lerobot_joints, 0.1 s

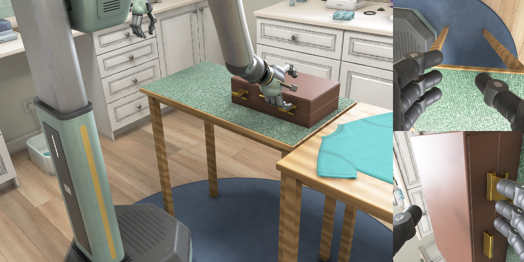R joints 55 100 -119 117 29 -12 -103, 418 -502 927, 82 3 -57, -57 0 -82, 79, tips 0 -49 145, 23 47 147, 0 47 147, -23 47 147. L joints 106 53 -118 121 -72 0 -23, 436 267 991, -1 0 -100, 100 2 -1, 35, tips 0 27 145, 23 -25 147, 0 -25 147, -23 -25 146. Torso joints 820. Base. Camera -583 -1195 1462, 57 66 -49, 73 -68 -8
{"right_j1.pos": 54.9, "right_j2.pos": 99.9, "right_j3.pos": -119.1, "right_j4.pos": 116.9, "right_j5.pos": 29.4, "right_j6.pos": -12.2, "right_j7.pos": -102.9, "right_grip.pos": 62, "right_thumb_x.pos": 0.0, "right_thumb_y.pos": -49.0, "right_thumb_z.pos": 144.7, "right_index_x.pos": 23.0, "right_index_y.pos": 47.4, "right_index_z.pos": 146.7, "right_middle_x.pos": 0.0, "right_middle_y.pos": 47.4, "right_middle_z.pos": 146.7, "right_ring_x.pos": -23.0, "right_ring_y.pos": 47.3, "right_ring_z.pos": 146.6, "left_j1.pos": 105.5, "left_j2.pos": 53.1, "left_j3.pos": -118.0, "left_j4.pos": 121.1, "left_j5.pos": -72.3, "left_j6.pos": 0.2, "left_j7.pos": -23.2, "left_grip.pos": 27, "left_thumb_x.pos": 0.0, "left_thumb_y.pos": 27.1, "left_thumb_z.pos": 145.0, "left_index_x.pos": 23.0, "left_index_y.pos": -24.7, "left_index_z.pos": 146.8, "left_middle_x.pos": 0.0, "left_middle_y.pos": -25.2, "left_middle_z.pos": 146.8, "left_ring_x.pos": -23.0, "left_ring_y.pos": -25.3, "left_ring_z.pos": 146.4, "t1.pos": 820.1, "forward.pos": 0.0, "left.pos": 0.0, "turn_left.pos": 0.0}

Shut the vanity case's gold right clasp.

{"right_j1.pos": 53.4, "right_j2.pos": 95.9, "right_j3.pos": -121.1, "right_j4.pos": 112.6, "right_j5.pos": 33.2, "right_j6.pos": -11.7, "right_j7.pos": -102.0, "right_grip.pos": 62, "right_thumb_x.pos": 0.0, "right_thumb_y.pos": -48.1, "right_thumb_z.pos": 144.7, "right_index_x.pos": 23.0, "right_index_y.pos": 46.5, "right_index_z.pos": 146.7, "right_middle_x.pos": 0.0, "right_middle_y.pos": 46.6, "right_middle_z.pos": 146.7, "right_ring_x.pos": -23.0, "right_ring_y.pos": 46.4, "right_ring_z.pos": 146.6, "left_j1.pos": 105.5, "left_j2.pos": 53.1, "left_j3.pos": -118.0, "left_j4.pos": 121.0, "left_j5.pos": -72.3, "left_j6.pos": 0.2, "left_j7.pos": -23.2, "left_grip.pos": 27, "left_thumb_x.pos": 0.0, "left_thumb_y.pos": 27.6, "left_thumb_z.pos": 144.6, "left_index_x.pos": 23.0, "left_index_y.pos": -24.8, "left_index_z.pos": 146.8, "left_middle_x.pos": 0.0, "left_middle_y.pos": -25.3, "left_middle_z.pos": 146.7, "left_ring_x.pos": -23.0, "left_ring_y.pos": -25.9, "left_ring_z.pos": 146.2, "t1.pos": 820.2, "forward.pos": 0.0, "left.pos": 0.0, "turn_left.pos": 0.0}
